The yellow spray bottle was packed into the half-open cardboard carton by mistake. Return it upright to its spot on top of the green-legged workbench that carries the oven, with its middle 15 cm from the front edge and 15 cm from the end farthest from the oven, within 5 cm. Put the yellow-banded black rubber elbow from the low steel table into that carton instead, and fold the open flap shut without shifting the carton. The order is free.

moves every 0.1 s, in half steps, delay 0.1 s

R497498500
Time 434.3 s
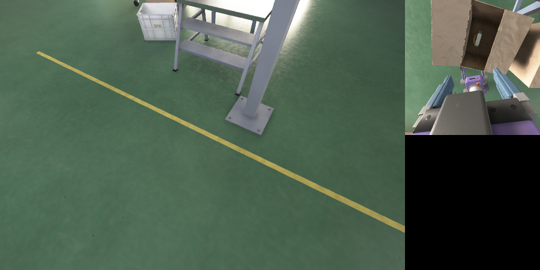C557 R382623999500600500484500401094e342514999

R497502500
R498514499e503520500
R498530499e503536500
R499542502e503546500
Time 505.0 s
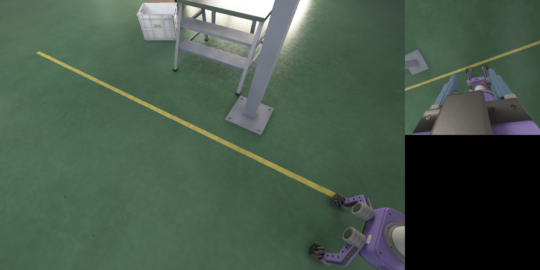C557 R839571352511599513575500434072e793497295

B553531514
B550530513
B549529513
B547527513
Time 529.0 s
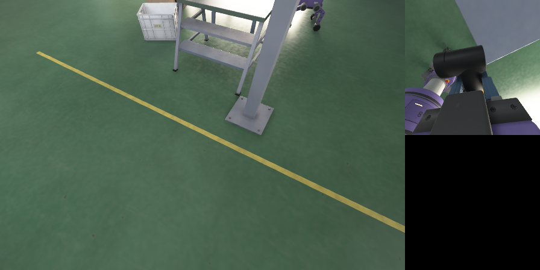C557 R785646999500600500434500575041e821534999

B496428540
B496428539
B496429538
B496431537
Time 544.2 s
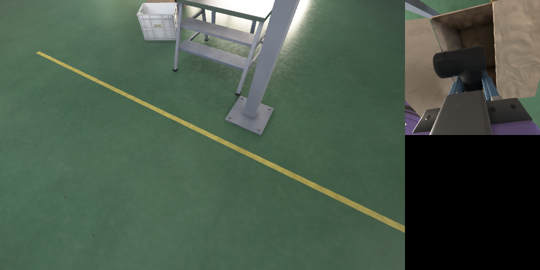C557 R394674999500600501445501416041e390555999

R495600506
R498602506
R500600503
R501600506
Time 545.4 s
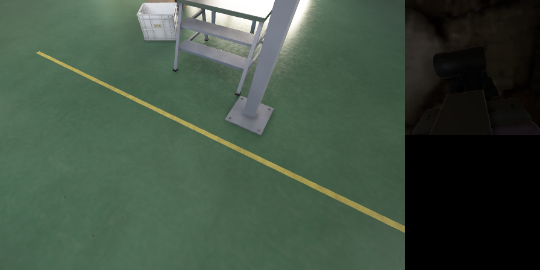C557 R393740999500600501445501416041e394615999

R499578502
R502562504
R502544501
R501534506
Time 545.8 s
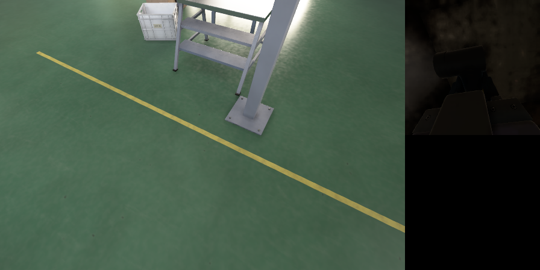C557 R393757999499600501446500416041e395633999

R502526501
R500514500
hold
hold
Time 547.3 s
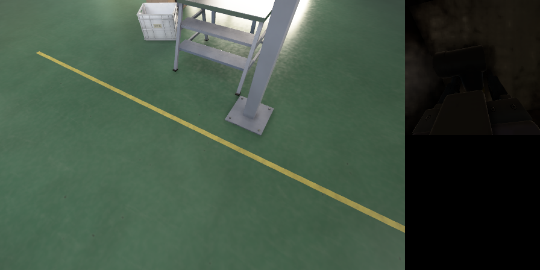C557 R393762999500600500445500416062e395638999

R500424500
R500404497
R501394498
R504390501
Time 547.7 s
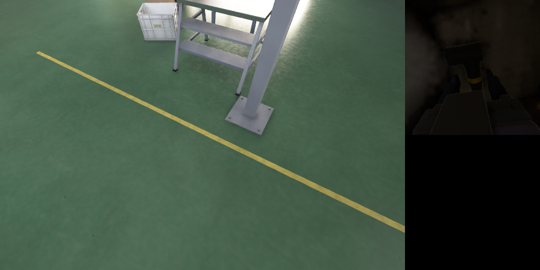C557 R393745999500600500445499416062e394618999

R504392498
R502390501
R496388499
R496390502
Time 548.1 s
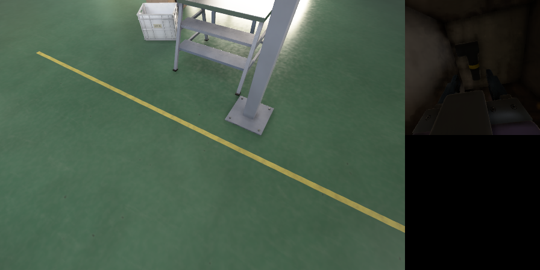C557 R394724999499600499445499416062e392601999

R498388499
R499390502
R500390500
R501390498
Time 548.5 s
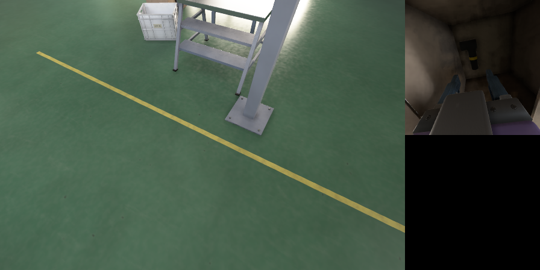C557 R393700999499600499445499416062e390578999

R506392502
R515396504
R522402501
R523418503
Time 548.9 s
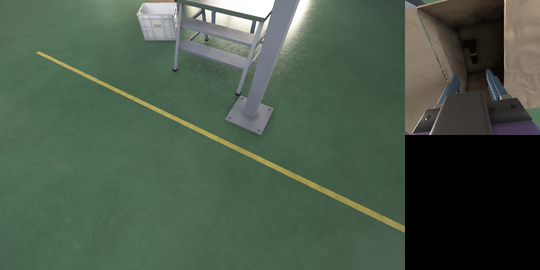C557 R395677999499600500445499416062e390557999

R518442499
R508472499
hold
hold
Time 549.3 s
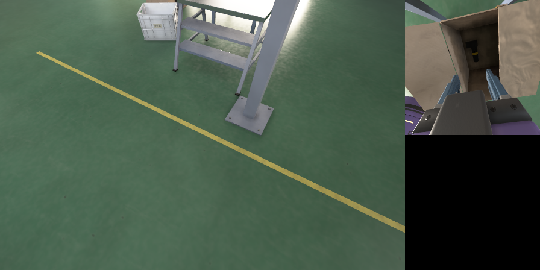C557 R398665999499600500445500416062e392548999

hold
hold
R502496501498500499500
Re484506501
hold
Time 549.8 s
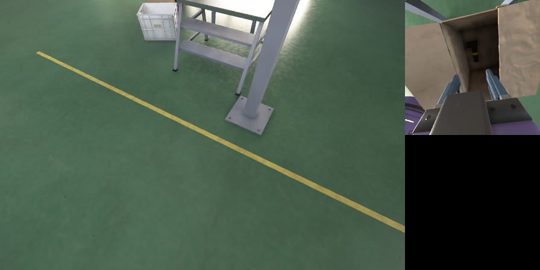C557 R399665999500600500445500416062e391548999

R500498500e479508501
Re476510502
R502498501
Re482510504
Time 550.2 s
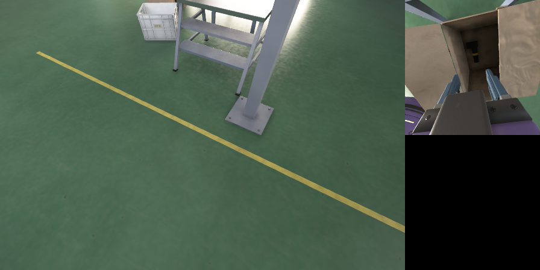C557 R398665999500600500445500416062e387549999

R502496501501498498500
Re478516506
R512498514496500502500
R529494535490500507500
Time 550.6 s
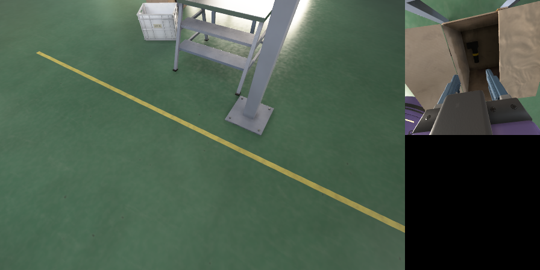C557 R399664999500600500445500416062e384550999

R541492555484500511500e580468527
R553490566481500511500e607468542
R557488570481500511500e630472555
R554488567483502512500e646480570
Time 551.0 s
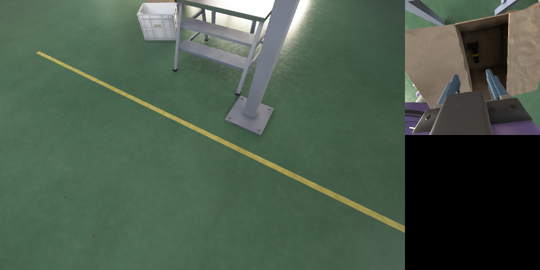C557 R408663999493599489446487417062e401544999

R553490569483502512500e658496589
R555488570481500511500e662508615
R556484568480500513500e653518633
R554486567480502513500
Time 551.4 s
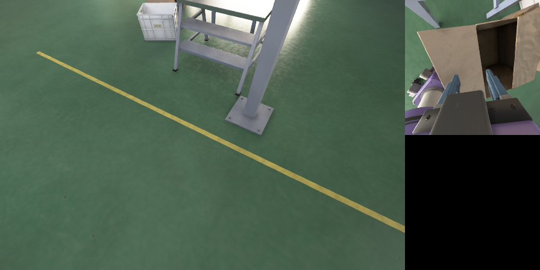C557 R423661999483595473449468420062e445544999

R560486564480500513500
R557490564480500513500
R555498563479500514500
R548518552479500514500e575558606
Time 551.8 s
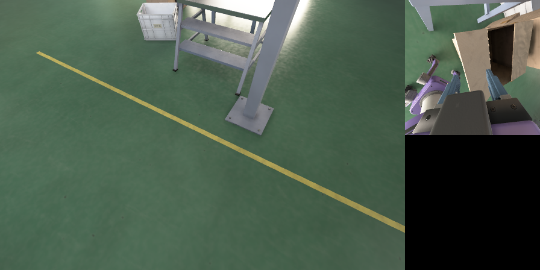C557 R437659999474587458453451427062e466552999

R535542537479500514500
R520564520480500513500
R508576509480500513500
R495570494485500509500
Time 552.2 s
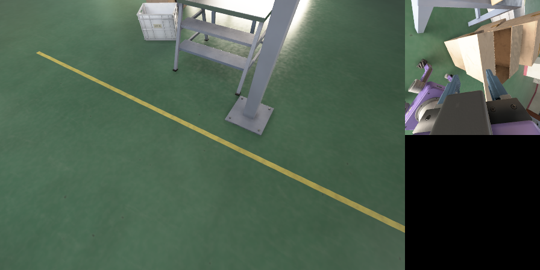C557 R444671999465576445459435436062e480575999

R486556476489500504500
R472534458493500502500
R463514449
R462480451
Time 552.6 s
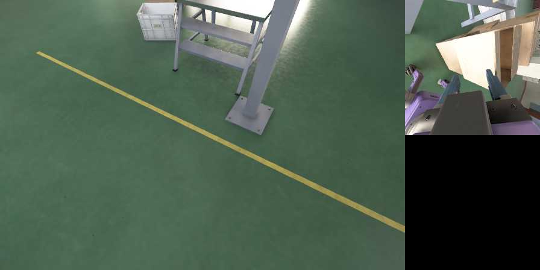C557 R440682999461570440462429441062e480590999

R469446458
R469426461
R466424456501500498500
R464432452508500493500
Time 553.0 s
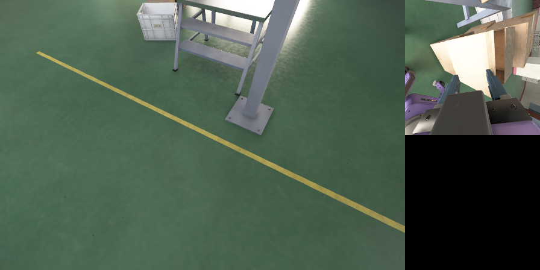C557 R434673999462571440462429440062e477583999

R462444451516500489500
R459456451523502487500
R462466451525500484500
R465478453523498483500
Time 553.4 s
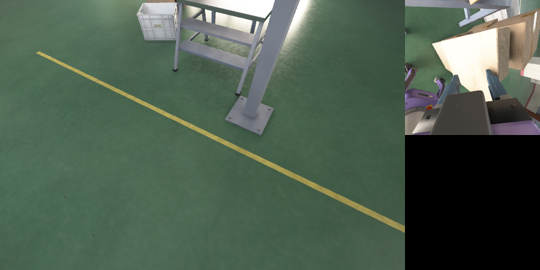C557 R425660999468582452456442431062e460556999

R472488458519498485500
R477494462518500486500
R478498463518500486500
R478502460517498488500e374476405
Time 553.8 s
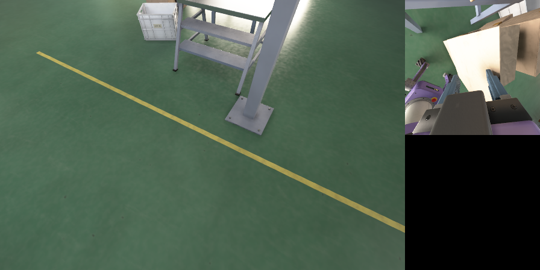C557 R419658999478591465451459424062e434543999

R478506460517498488500e378496419
R481512460518498486500e381512428
R478518460519498485500e388528436
R478524463519500485500e407540446
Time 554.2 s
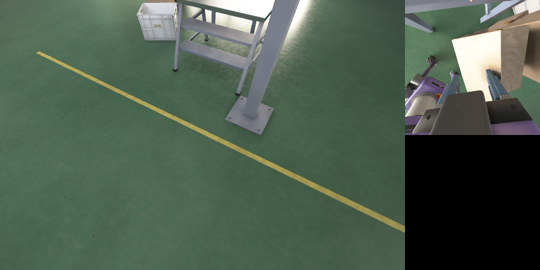C557 R413660999487597479448476418062e406544999

R482526468518500486500e430546456
R486528469517498488500
R490532474516498489500
R491534483512500491500
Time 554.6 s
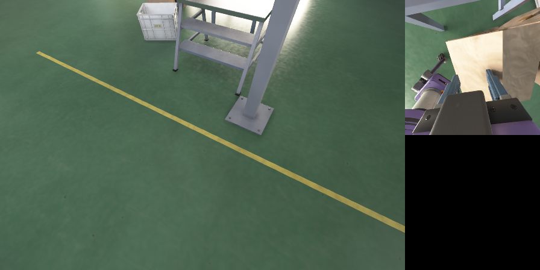C557 R408667999497600495446494416062e392556999

R495534486509500495500
R496532489508500496500
R499530489506500495500
R499524492
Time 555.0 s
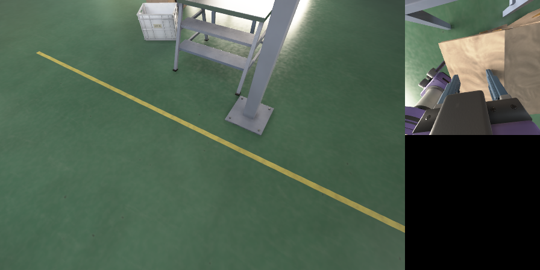C557 R406675999503600503445504416062e391565999

R501518496
R501514498
R501512498
R500508500
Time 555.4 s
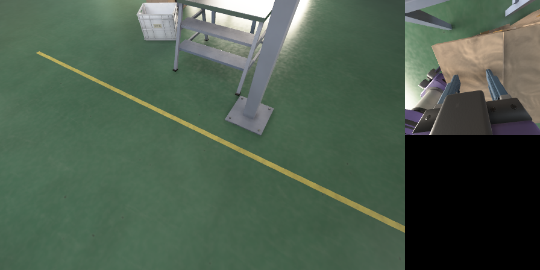C557 R405680999503600504446505416062e393568999

hold
hold
hold
R500498500
R500500500
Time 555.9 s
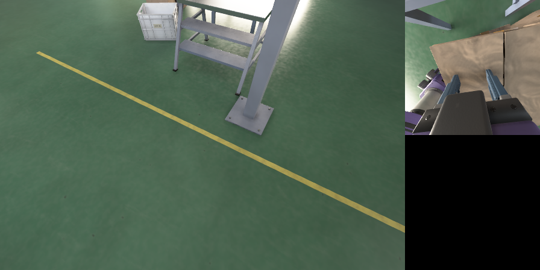C557 R406681999503600504446505416062e393569999

R499502502
R499502502
R499500502
hold
